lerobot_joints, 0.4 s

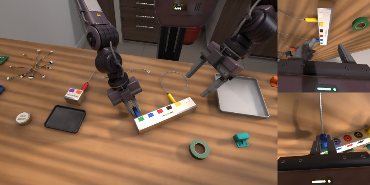R joints -52 131 34 101 -29 20 123, 577 -221 25, 31 40 -86, -42 87 25, 15. L joints 125 29 -116 99 -39 24 106, 551 -23 158, 22 -53 -82, 92 39 0, 76. Torso joints 577. Camera 898 -203 562, -60 -1 -80, -2 100 0
{"right_j1.pos": -52.0, "right_j2.pos": 130.5, "right_j3.pos": 34.3, "right_j4.pos": 100.6, "right_j5.pos": -28.8, "right_j6.pos": 19.9, "right_j7.pos": 122.9, "right_grip.pos": 13, "left_j1.pos": 125.0, "left_j2.pos": 28.8, "left_j3.pos": -116.2, "left_j4.pos": 98.5, "left_j5.pos": -38.8, "left_j6.pos": 23.7, "left_j7.pos": 106.5, "left_grip.pos": 69, "t1.pos": 577.0}

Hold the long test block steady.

{"right_j1.pos": -52.2, "right_j2.pos": 129.8, "right_j3.pos": 34.4, "right_j4.pos": 98.3, "right_j5.pos": -30.0, "right_j6.pos": 18.3, "right_j7.pos": 126.7, "right_grip.pos": 0, "left_j1.pos": 125.0, "left_j2.pos": 28.7, "left_j3.pos": -116.2, "left_j4.pos": 98.5, "left_j5.pos": -38.8, "left_j6.pos": 23.7, "left_j7.pos": 106.5, "left_grip.pos": 69, "t1.pos": 577.1}
